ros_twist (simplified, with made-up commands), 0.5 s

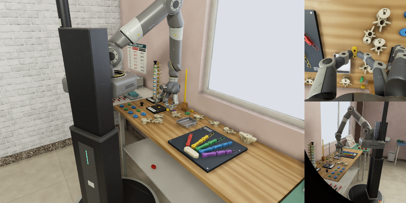R 412 -160 124, -17 2 -99, 43 90 -6, 9, tips 0 -19 176, 30 113 166, 0 14 178, -30 114 165. Base. Camera -665 -705 644, 78 50 -37, 54 -84 0

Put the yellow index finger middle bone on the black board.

twist: {linear: {x: -0.017, y: -0.225, z: -0.050}, angular: {x: 0.01, y: -0.07, z: 0.16}}
gripper: {position: 0.000}
thumb: {thumb_x: 0.000, thumb_y: 0.000, thumb_z: 0.000}
index: {index_x: 0.000, index_y: 0.000, index_z: 0.000}
middle: {middle_x: 0.000, middle_y: 0.000, middle_z: 0.000}
ring: {ring_x: 0.000, ring_y: 0.000, ring_z: 0.000}
cmd_vel: {linear: {x: 0.000, y: 0.000}, angular: {z: 0.000}}
